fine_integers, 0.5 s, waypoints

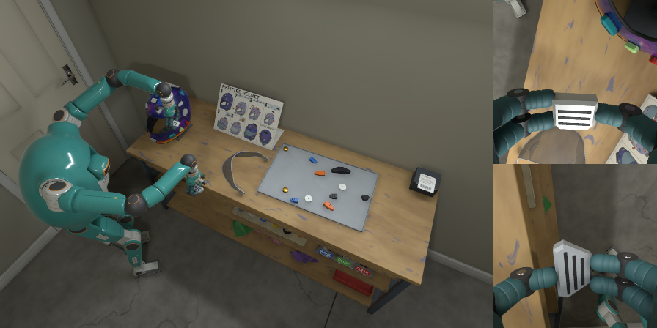R 584 -198 908, 0 0 -100, -72 -69 0, 28, tips 0 -23 129, 12 21 130, -12 21 130. L 556 137 1074, 0 0 -100, 48 87 0, 32, tips 0 25 129, 12 -25 130, -12 -25 130. Base. Camera 635 -1115 2211, 14 60 -79, 96 -29 -5
58361,-19824,90761,28889,-12318,84,2767,0,-2349,12899,1151,2127,13035,-1151,2129,13043,55593,13675,107428,7853,30381,48,3242,0,2492,12861,1151,-2460,13040,-1152,-2460,13042,0,0,0

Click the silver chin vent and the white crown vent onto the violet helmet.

58408,-19803,90755,28884,-12315,78,1311,0,-1098,12223,1151,986,12504,-1152,987,12529,55643,13697,107415,7854,30381,38,1794,0,1207,12185,1152,-1340,12662,-1152,-1339,12664,-2882,3860,-337
